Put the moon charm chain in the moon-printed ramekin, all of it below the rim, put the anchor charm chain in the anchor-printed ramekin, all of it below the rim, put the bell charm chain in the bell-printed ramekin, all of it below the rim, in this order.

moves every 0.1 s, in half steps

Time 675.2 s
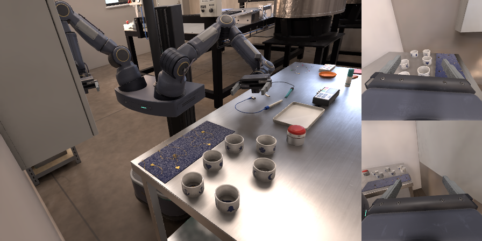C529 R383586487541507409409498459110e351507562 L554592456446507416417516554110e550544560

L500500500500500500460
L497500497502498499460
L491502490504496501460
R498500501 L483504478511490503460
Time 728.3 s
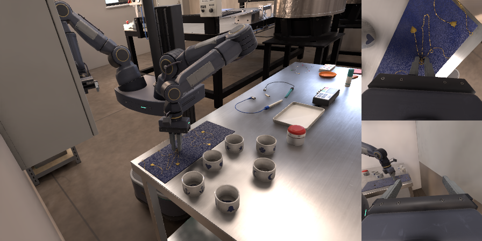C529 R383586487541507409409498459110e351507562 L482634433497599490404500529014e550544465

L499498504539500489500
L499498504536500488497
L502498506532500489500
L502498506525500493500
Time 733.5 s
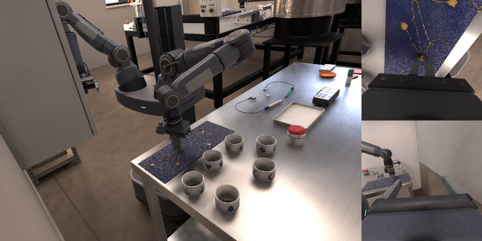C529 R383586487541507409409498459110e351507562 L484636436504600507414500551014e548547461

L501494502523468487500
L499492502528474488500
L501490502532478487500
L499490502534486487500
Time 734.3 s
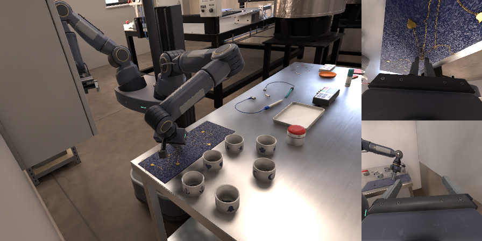C529 R383586487541507409409498459110e351507562 L484633436517582555404500529014e535555447

L502494506527500493500
L502496508517500495500
L501498510510502497500
L503498512
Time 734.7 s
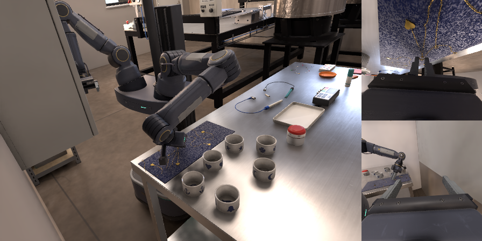C529 R383586487541507409409498459110e351507562 L484633437519575564404500529014e532559443

L503498512502500499500
L503498510
L502500508
hold
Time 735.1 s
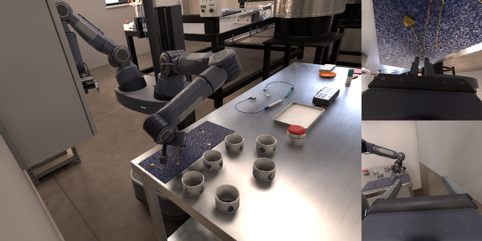C529 R383586487541507409409498459110e351507562 L485633439519574564404500529014e532559444

L501498502
hold
hold
hold
hold
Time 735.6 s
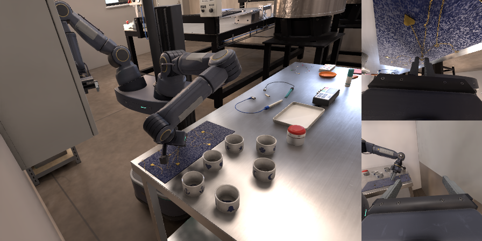C529 R383586487541507409409498459110e351507562 L485632439519574564404500529014e532559444

hold
hold
hold
hold
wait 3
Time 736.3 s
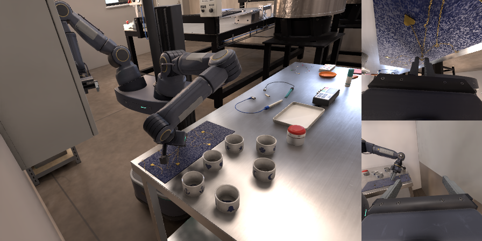C529 R383586487541507409409498459110e351507562 L485632439519574564404500529014e532559444

L501490502496500501500
L501480502494500502500
L500466500490498503500
L498456499488498503500
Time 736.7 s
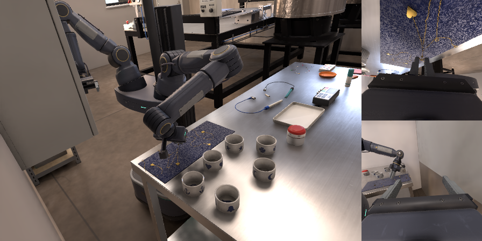C529 R383586487541507409409498459110e351507562 L485628439518578560404500528014e534556445

L498448499485498504500
L498446501481498505500
L500448500474496505500
L498450501471494506500
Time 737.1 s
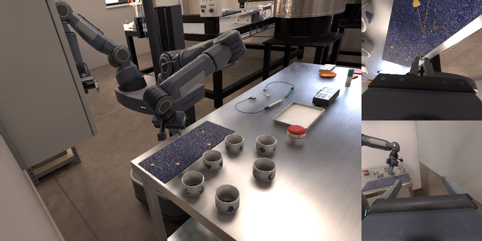C529 R383586487541507409409498459110e351507562 L485617438514587548404501526014e537545451

L498450501469494507500
L499452502469494509500e520434559
L499450502467494509500
L499450502467492507500
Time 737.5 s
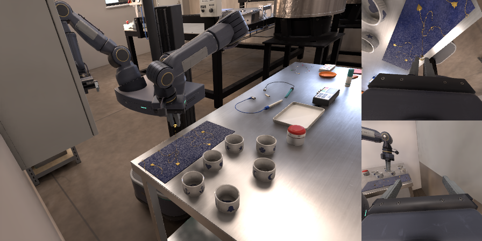C529 R383586487541507409409498459110e351507562 L484608438507596527402501522014e542532463

L500448500469492507500
L500450500469494507500
L498450501469494507500
L499450502471494506500
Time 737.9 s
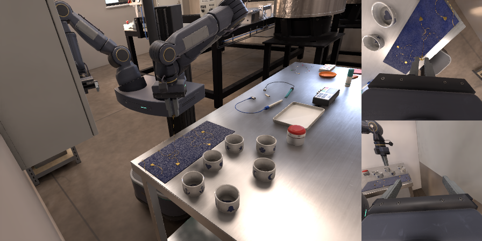C529 R383586487541507409409498459110e351507562 L484597438502600505401501517014e544521478

L498452501475496507500
L499454498479496506500
L499458496482494503500
L499462496488494501500e507498519
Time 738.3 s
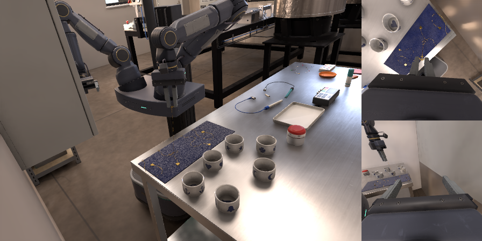C529 R383586487541507409409498459110e351507562 L483588437499600491401500513014e546517488

L498464499488496501500e508502514
L498464499488496501500e508504514
L499470498490496501500e506500513
L499478498494498502500
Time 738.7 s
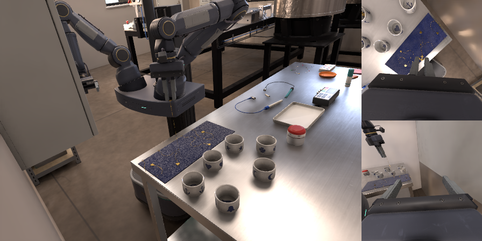C529 R383586487541507409409498459110e351507562 L483582436498599483401500511014e548518491

L500488500
hold
L501498502
hold
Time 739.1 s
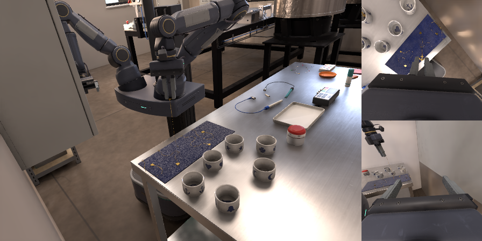C529 R383586487541507409409498459110e351507562 L483581436498599483401500511014e548518491

hold
hold
hold
hold
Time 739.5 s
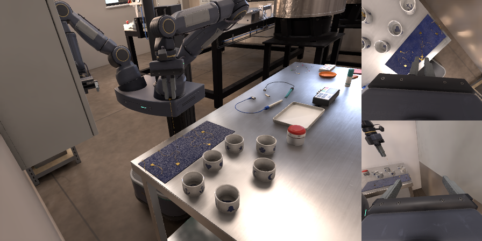C529 R383586487541507409409498459110e351507562 L483581436498599483401500511014e548518491

hold
hold
hold
hold
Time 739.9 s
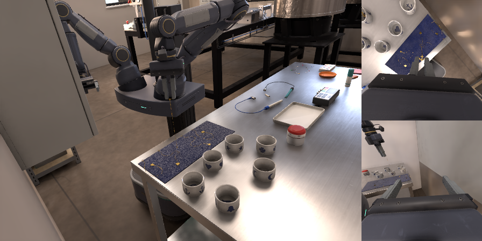C529 R383586487541507409409498459110e351507562 L483581436498599483401500511014e548518491

hold
hold
hold
hold
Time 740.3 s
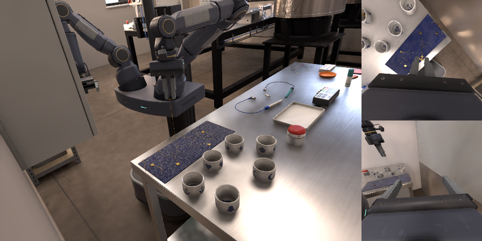C529 R383586487541507409409498459110e351507562 L483581436498599483401500511014e548518491

hold
hold
hold
hold
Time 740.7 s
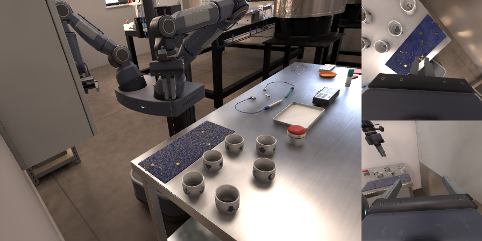C529 R383586487541507409409498459110e351507562 L483581436498599483401500511014e548518491

hold
hold
hold
L501498502498498501500
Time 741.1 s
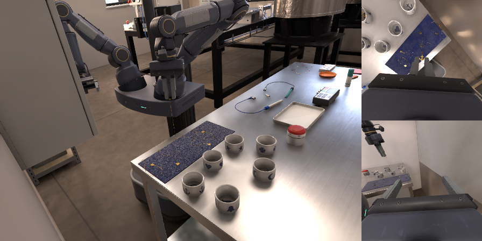C529 R383586487541507409409498459110e351507562 L483581436498599483401500511014e548518491

L501494498498496499500
L504490491496492499500
L504480478494484500500
L506474467490476501500
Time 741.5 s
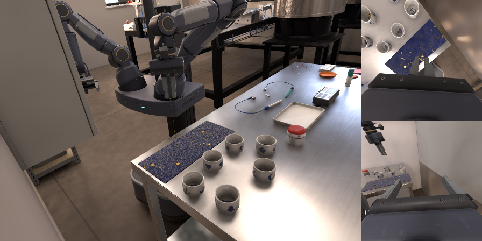C529 R383586487541507409409498459110e351507562 L484578433500598479400500502014e547516492

L510468452487470499500
L514470438487464499500
L517478420489462499500e448458485
L519488412491464498500e439458473
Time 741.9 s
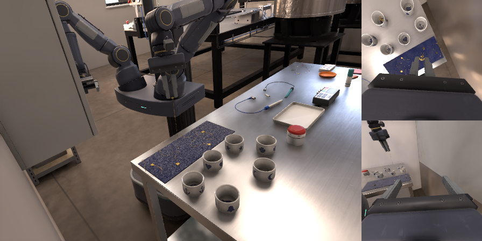C529 R383586487541507409409498459110e351507562 L486574422505596473402500481014e539509491

L523494402491466498500e436464462
L523496402493470498500e454488446
L523498404494474500500
L522500415496480499500
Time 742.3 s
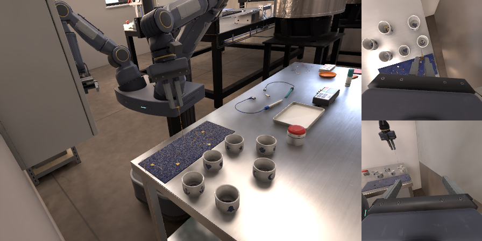C529 R383586487541507409409498459110e351507562 L491573399513595471409500458014e529506480

L522502430498486499500
L516502444498492499500
L512500459
L509500471
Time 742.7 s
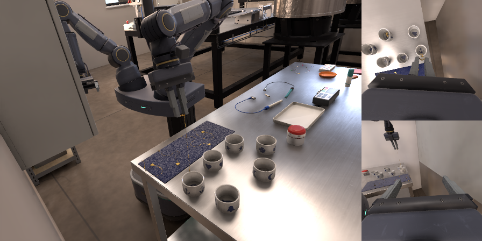C529 R383586487541507409409498459110e351507562 L494574389515595471412500453014e530513470

L505498482
L503498489
hold
hold
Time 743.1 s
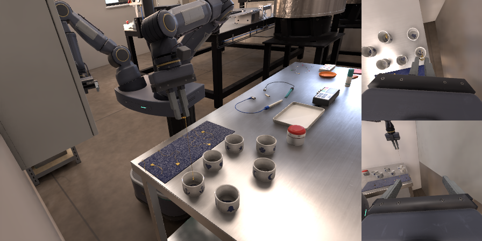C529 R383586487541507409409498459110e351507562 L495574385515594471412500453014e530515467

hold
hold
hold
hold
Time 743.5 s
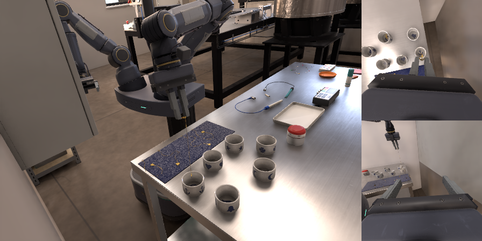C529 R383586487541507409409498459110e351507562 L495574385515594471412500453014e530514468

hold
hold
hold
hold
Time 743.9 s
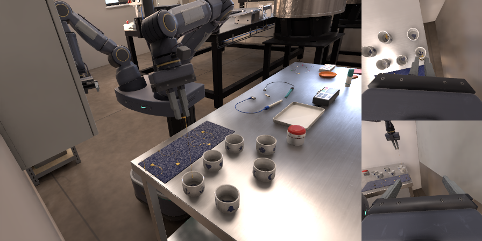C529 R383586487541507409409498459110e351507562 L495574385515594471412500453014e530514468

hold
hold
hold
hold
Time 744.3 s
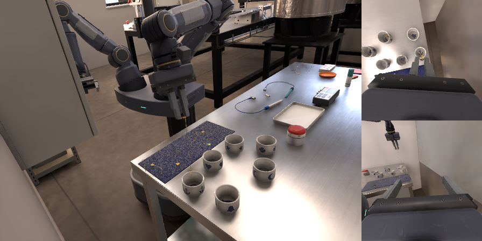C529 R383586487541507409409498459110e351507562 L495574385515594471412500453014e530514468

hold
hold
hold
hold
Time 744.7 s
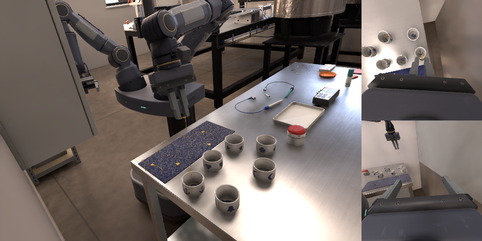C529 R383586487541507409409498459110e351507562 L495574385515594471412500453014e530514468

hold
hold
hold
hold
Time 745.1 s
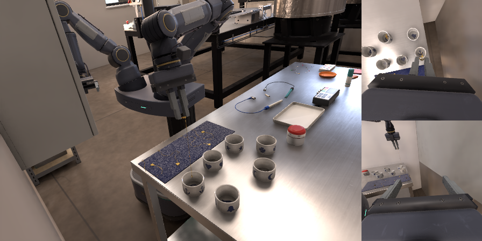C529 R383586487541507409409498459110e351507562 L495574385515594471412500453014e530514468

hold
hold
hold
hold
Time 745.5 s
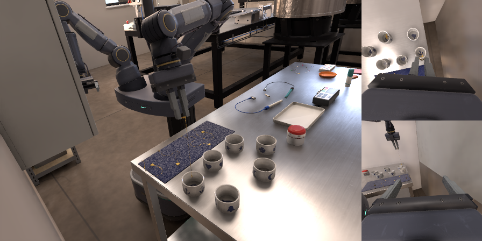C529 R383586487541507409409498459110e351507562 L495574385515594471412500453014e530514468

hold
hold
hold
L501508502
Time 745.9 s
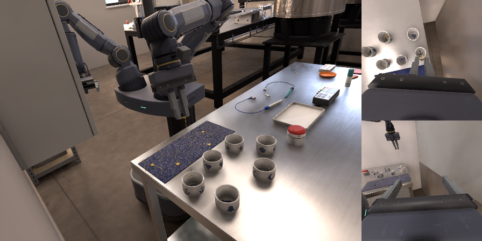C529 R383586487541507409409498459110e351507562 L495574385515594471412500453014e530514468

L501518504
L501538504
L501552504
L501564502501500502500e508520485
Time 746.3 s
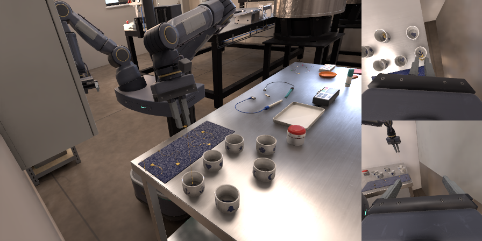C529 R383586487541507409409498459110e351507562 L495582386515594471412500453014e531517466

L502570501502500501500e508524483
L504572499505498503500e508530477
L505576495505496503500
L506576492505496505500
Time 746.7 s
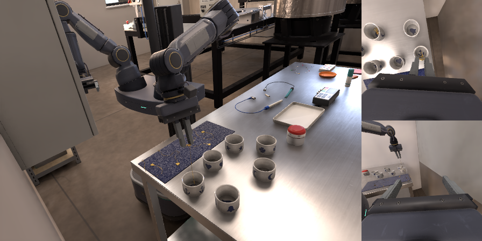C529 R383586487541507409409498459110e351507562 L496598385514596474412500452014e533523462

L506576492505498505500
L506574492505498505500
L506574492507498502500
L506576492507496502500
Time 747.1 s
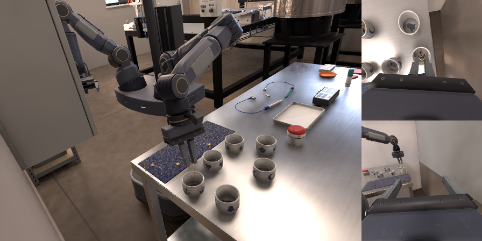C529 R383586487541507409409498459110e351507562 L497614383512597479413500450014e535533456

L507576494505496505500e501546475
L505564496505498503500e501538481
L502554499505498503500e500534484
L500548500
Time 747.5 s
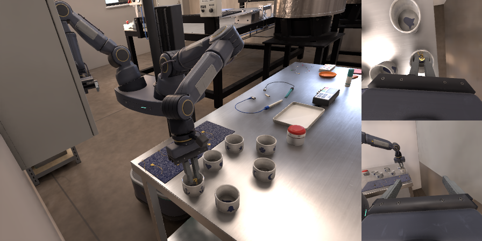C529 R383586487541507409409498459110e351507562 L498627381510598484414500448014e535541451

L501544502503498503500
L501532502
L501520502501500502505
L499508502500500500500
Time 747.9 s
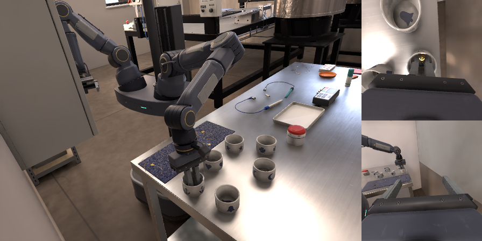C529 R383586487541507409409498459110e351507562 L498634381509598485415500448014e535547449

hold
hold
hold
hold
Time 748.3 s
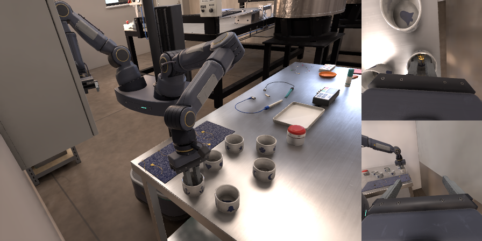C529 R383586487541507409409498459110e351507562 L498634381509598485415500448019e535547449

hold
hold
hold
L501496502
L499486502
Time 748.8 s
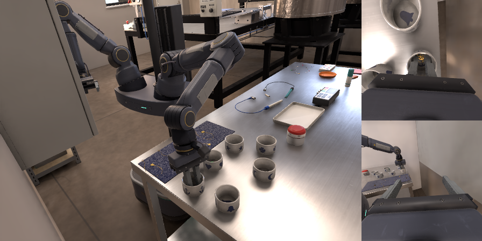C529 R383586487541507409409498459110e351507562 L498634381509598485415500448019e535547449

L499470504
L496444507
L494424516500496500540e497452519
L482426540499486498540e495438526
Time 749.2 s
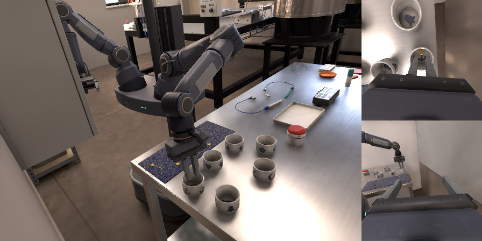C529 R383586487541507409409498459110e351507562 L497622383509598485416500446019e535541452

L472444566499474498540e491436527
L466476580498464499540
L465498582498460499540
L463510585499460498540
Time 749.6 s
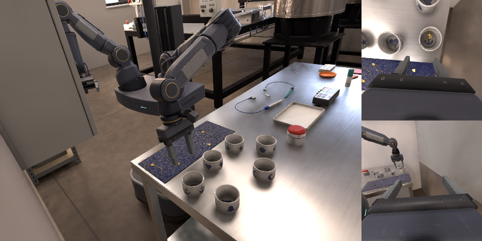C529 R383586487541507409409498459110e351507562 L490618399514598486432500427070e534530457

L461510585499462498540
L463514585499462498527
L467520582500462500500e481484497
L471536568505466509500e492502494
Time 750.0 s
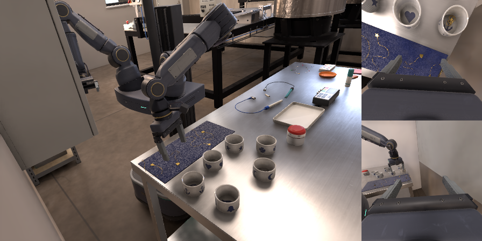C529 R383586487541507409409498459110e351507562 L483622416518598490453500412105e530525457

L477550552507472517500
L488554530510482520500
L495550518510488520500
L498536507506494515500
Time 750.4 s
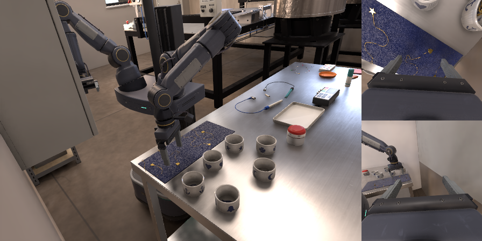C529 R383586487541507409409498459110e351507562 L480632421506600498464500407105e533531456

L499520504503496510500
L499510502
L501502502501500502500
hold
